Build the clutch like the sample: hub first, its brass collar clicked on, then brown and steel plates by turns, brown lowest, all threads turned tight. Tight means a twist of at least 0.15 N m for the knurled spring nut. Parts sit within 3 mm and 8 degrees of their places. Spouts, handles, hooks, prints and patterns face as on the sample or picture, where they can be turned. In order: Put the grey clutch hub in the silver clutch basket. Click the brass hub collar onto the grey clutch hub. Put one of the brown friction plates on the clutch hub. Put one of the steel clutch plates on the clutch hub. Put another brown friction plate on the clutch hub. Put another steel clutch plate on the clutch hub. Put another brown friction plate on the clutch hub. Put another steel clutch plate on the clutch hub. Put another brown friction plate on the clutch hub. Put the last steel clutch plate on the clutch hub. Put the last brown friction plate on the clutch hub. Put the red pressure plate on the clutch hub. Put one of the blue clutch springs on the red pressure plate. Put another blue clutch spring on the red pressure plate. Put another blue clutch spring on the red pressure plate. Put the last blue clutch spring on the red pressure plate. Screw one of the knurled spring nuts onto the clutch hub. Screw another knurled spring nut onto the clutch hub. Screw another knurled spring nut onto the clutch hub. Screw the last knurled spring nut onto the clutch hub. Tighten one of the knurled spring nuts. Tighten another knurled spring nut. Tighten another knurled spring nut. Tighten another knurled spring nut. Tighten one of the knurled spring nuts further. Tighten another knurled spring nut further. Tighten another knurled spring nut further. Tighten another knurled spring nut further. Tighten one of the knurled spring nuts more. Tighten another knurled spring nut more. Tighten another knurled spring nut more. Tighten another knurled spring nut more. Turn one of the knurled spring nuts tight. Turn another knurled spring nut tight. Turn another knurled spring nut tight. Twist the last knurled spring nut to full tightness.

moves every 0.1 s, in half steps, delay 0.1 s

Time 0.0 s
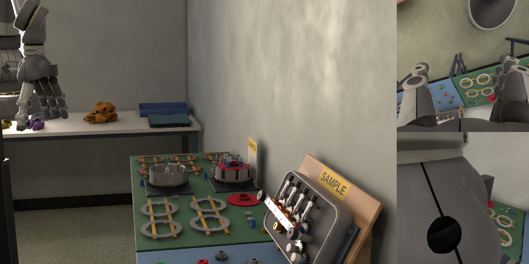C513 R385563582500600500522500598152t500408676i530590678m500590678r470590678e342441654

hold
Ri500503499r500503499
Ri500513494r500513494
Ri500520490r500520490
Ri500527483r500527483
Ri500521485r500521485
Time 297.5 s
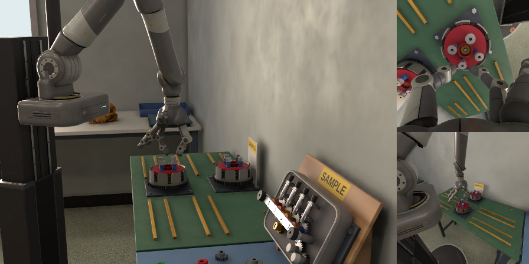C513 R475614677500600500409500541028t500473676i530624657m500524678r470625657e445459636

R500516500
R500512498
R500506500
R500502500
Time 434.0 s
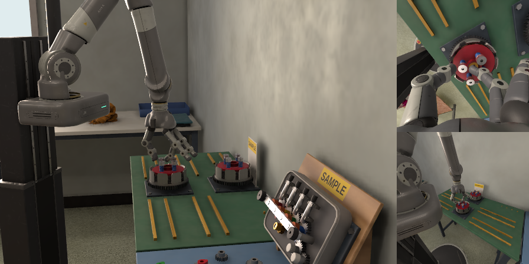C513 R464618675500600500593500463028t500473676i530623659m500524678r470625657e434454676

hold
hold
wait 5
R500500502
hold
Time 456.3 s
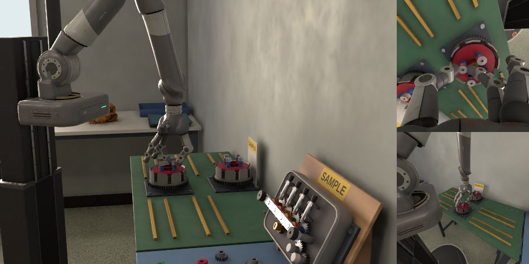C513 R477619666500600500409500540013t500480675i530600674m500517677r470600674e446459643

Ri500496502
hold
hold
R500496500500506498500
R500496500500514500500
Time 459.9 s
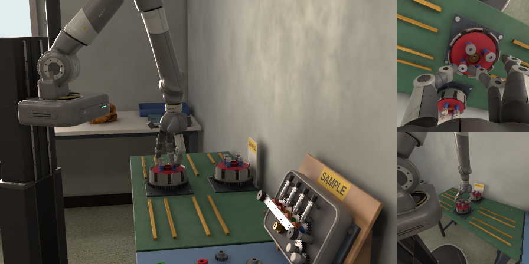C513 R477618666500600500457500590020t500477676i530595677m500520678r470595676e444457650

R500500500m500501500
hold
Ri500507497m500501500r500507497
Ri500517491m500502501r500518490
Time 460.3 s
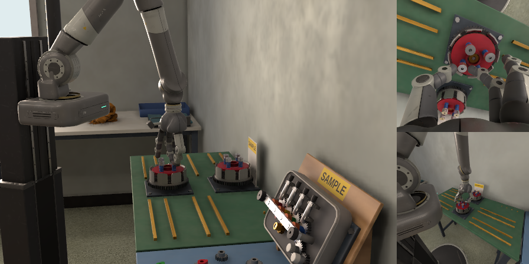C513 R477618666500600500457500590024t500475676i530595676m500522677r470595676e443457650

Ri500518489r500520488
Ri500515490r500516489
Ri500512491r500511492
R500502500m500502500
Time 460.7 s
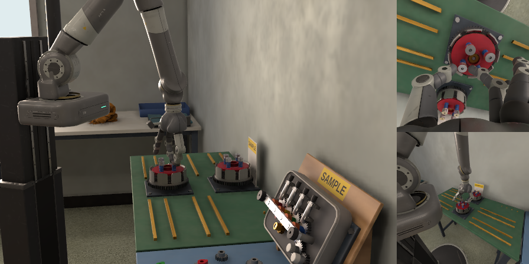C513 R477618666500600500457500590025t500475676i530615665m500523678r470616664e443457650

R500504500r500503498
hold
Rm500503501
hold
hold
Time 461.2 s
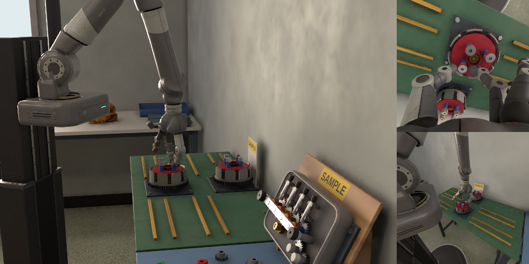C513 R477618666500600500457500590025t500475676i530620661m500523677r470621660e444457650

Rt500504500i500505496m500494501r500504496
Rm500492501
Rt500504500m500496500
Rt500501500
R500500500t500512496i500497502m500481492r500497503
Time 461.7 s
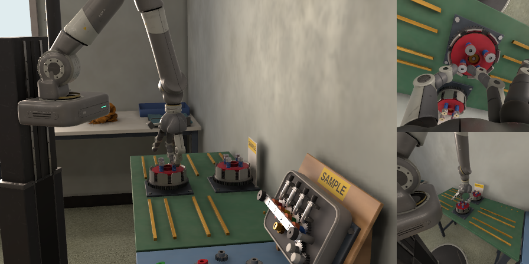C513 R477618666500600500457500590019t500477676i530625657m500519679r470624657e444457650

Rt500524489i500494505m500464480r500495505
Rt500532483i500493506m500453470r500493506
Ri500492506m500455472r500492506
Rt500531484i500492506m500455472r500492506
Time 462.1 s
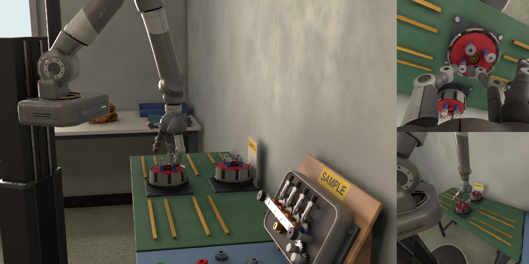C513 R477619666500600500457500590014t500479675i530619662m500517677r470619662e444457650

Rt500526488i500492506m500460478r500492506
Rt500525489i500492505m500462480r500492505
Rt500528487i500492505m500458476r500492505
Rt500531485i500492505m500454472r500492505
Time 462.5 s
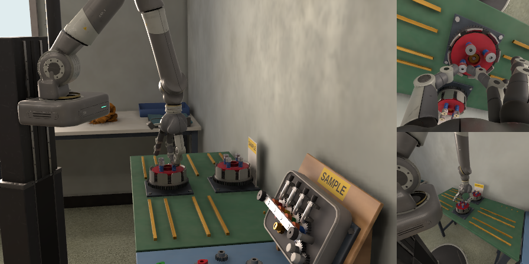C513 R477618666500600500457500590015t500479675i530608669m500517677r470608669e444457650

R498498500500504500500i500492505r500492505
R498498500500510500500i500493504r500492504
R498498500498516500500
R498498500498520500500
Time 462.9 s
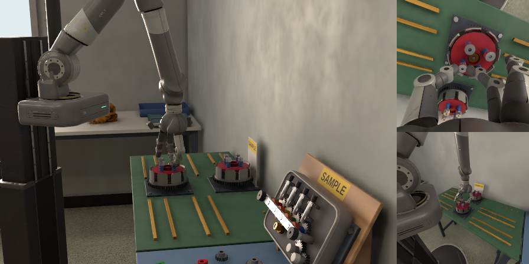C513 R477619666500600500462500592014t500479675i530600675m500516677r470599675e444457650

R498498500500522500500t500531484i500498501m500455472r500497501
R498498500500524500500
R498498500500524500500
R498498500500520500500
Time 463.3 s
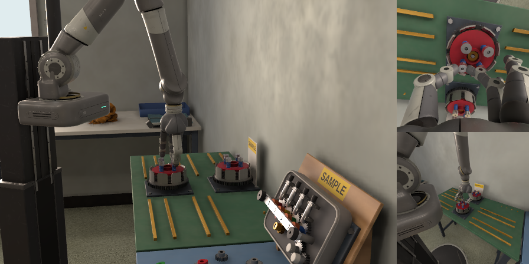C513 R477618666500600500476500597014t500479675i530598675m500516677r470595676e444457652

R496498500500512500500
hold
hold
R498498502
R500498504498500500500
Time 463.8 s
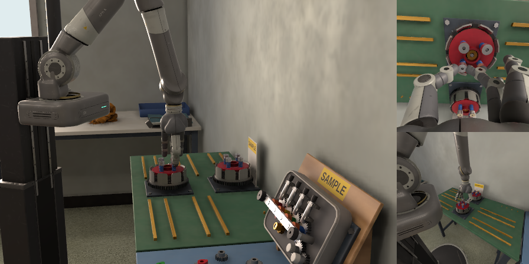C513 R477618666500600501485500599013t500479675i530598676m500516677r470595676e444457652

R502498506498498500500
R504498506500498500500
R504498506500498500500
hold
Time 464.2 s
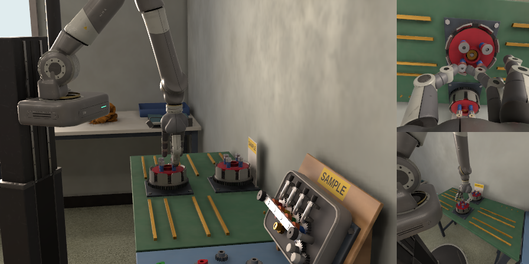C513 R478618666500600500483500599013t500479675i530598676m500515677r470595676e444457653

hold
hold
R502498504
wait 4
R504498506
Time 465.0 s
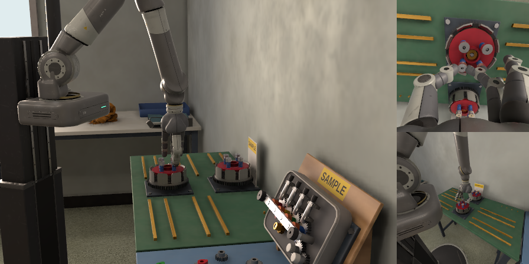C513 R478618666500600500483500598013t500479675i530598676m500515677r470595676e444457653

hold
Ri500499500m500457473
hold
hold
Ri500498500
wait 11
R502498502
R500498500
R500498500500502498500
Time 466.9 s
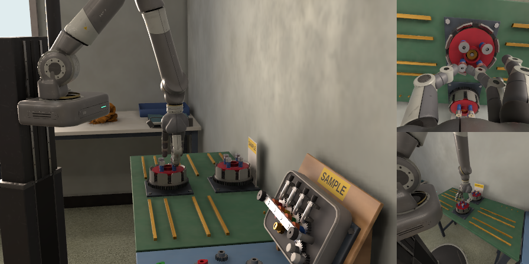C513 R478618666500600500483500598013t500479675i530594676m500515677r470595676e444457653

R500498500500504500500t500524489m500466482
R500498500500506500500t500509497m500487495
R500498500500508500500t500499500m500501500
R500498500500508500500t500498500m500501500
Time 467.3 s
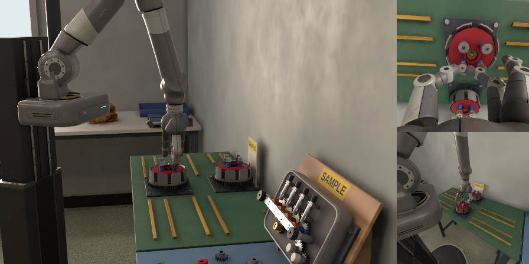C513 R478618666500600500484500599013t500479675i530594676m500516677r470595676e444457652

Rt500497500m500502500
R500498500500502500500t500497500m500503500
R500496500t500494500i500514493m500508500r500514493
R500492500t500496500i500520489m500510500r500520489
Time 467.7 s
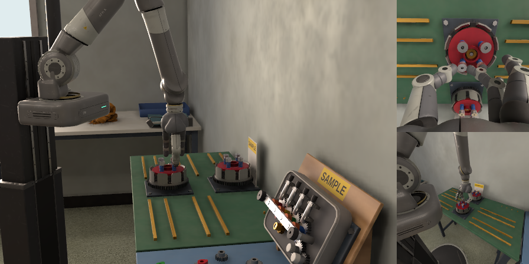C513 R478618666500600500489500599020t500475675i530594676m500518677r470595676e444457653

R500490500t500498500m500510500r500519488
R498486500i500514490m500508501r500515489
R498480500i500511492m500506501r500511491
R498470500i500509493m500501501
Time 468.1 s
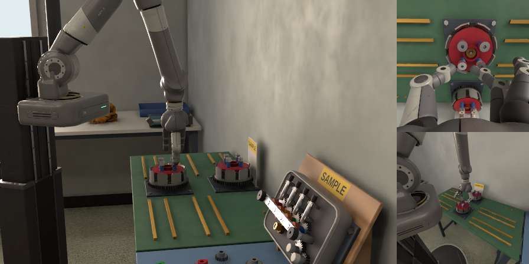C513 R478616666500600500489500599033t500472675i530614665m500528677r470617663e442455652

R494460500t500493500i500506495m500504500r500504497
R484450505t500485500m500511500
R473442508500498500500t500478500m500519500
R463436511500496500500t500481500m500517500
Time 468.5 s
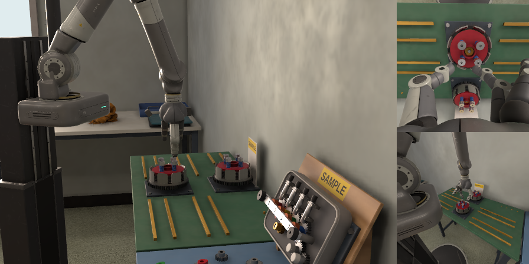C513 R476607667500600500489500599045t500466676i530624657m500534678r470625657e434450650

R457432514500496500500t500488500
R459440513498496500500m500504500
R467452511498496502500
R479468508
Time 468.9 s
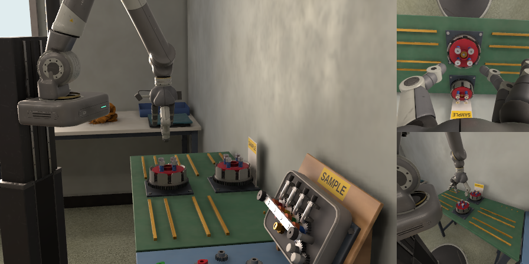C513 R467593669501600500486500599078t500448676i530624657m500550678r470624657e416441650

R488480503
hold
hold
R500500500
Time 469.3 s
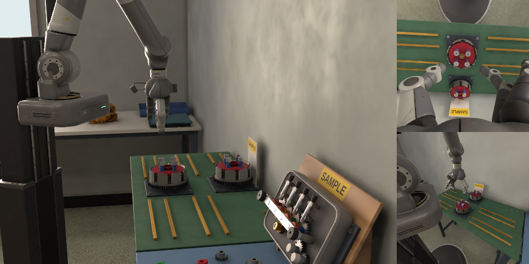C513 R464588670500600500485501599079t500448676i530624657m500550678r470624657e409439650

hold
hold
hold
hold
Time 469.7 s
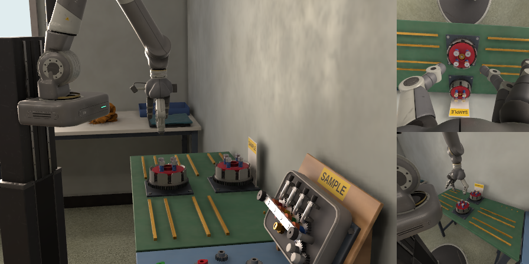C513 R464588670500600500485500599079t500448676i530624657m500550678r470624657e409439650

hold
hold
hold
hold
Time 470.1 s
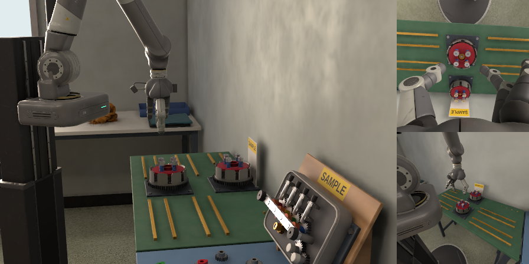C513 R464588670500600500485500599079t500448676i530624657m500550678r470624657e409439650

hold
hold
hold
hold
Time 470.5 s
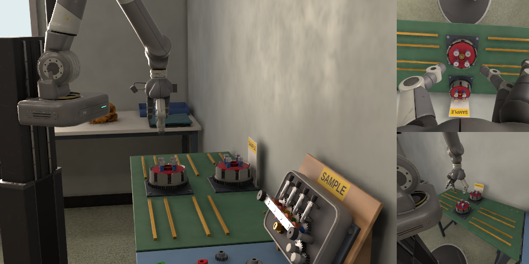C513 R464588670500600500485500599079t500448676i530624657m500550678r470624657e409439650

done
